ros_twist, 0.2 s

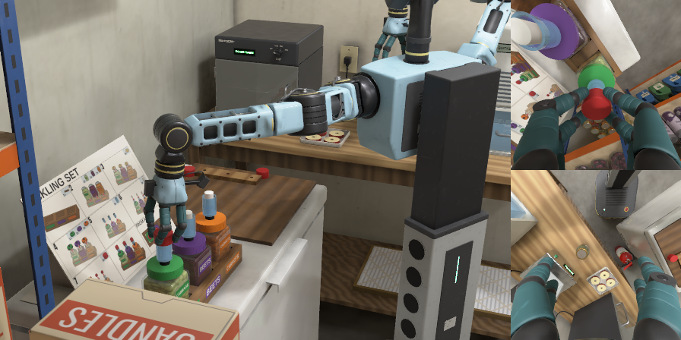R 347 -218 359, 0 0 -100, 0 100 0, 112, tips 19 -66 131, 19 66 131, -19 66 131, -19 -66 131. L -36 799 210, 1 14 -99, -100 7 0, 17, tips 19 17 130, 19 -17 130, -19 -18 130, -19 18 130. Base. Camera -1202 1355 905, 76 -51 -40, -56 -83 0

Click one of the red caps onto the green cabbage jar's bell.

right_twist: {linear: {x: 0.000, y: -0.002, z: 0.000}, angular: {x: 0.00, y: 0.00, z: 0.00}}
right_gripper: {position: 0.112}
right_thumb: {thumb_x: 0.000, thumb_y: 0.000, thumb_z: 0.000}
right_index: {index_x: 0.000, index_y: 0.000, index_z: 0.000}
right_middle: {middle_x: 0.000, middle_y: 0.000, middle_z: 0.000}
right_ring: {ring_x: 0.000, ring_y: 0.000, ring_z: 0.000}
left_twist: {linear: {x: 0.000, y: -0.002, z: 0.002}, angular: {x: 0.00, y: 0.00, z: 0.00}}
left_gripper: {position: 0.017}
left_thumb: {thumb_x: 0.005, thumb_y: 0.031, thumb_z: 0.010}
left_index: {index_x: 0.000, index_y: -0.055, index_z: 0.020}
left_middle: {middle_x: 0.000, middle_y: -0.055, middle_z: 0.020}
left_ring: {ring_x: 0.000, ring_y: 0.060, ring_z: 0.020}
cmd_vel: {linear: {x: 0.000, y: 0.000}, angular: {z: 0.00}}
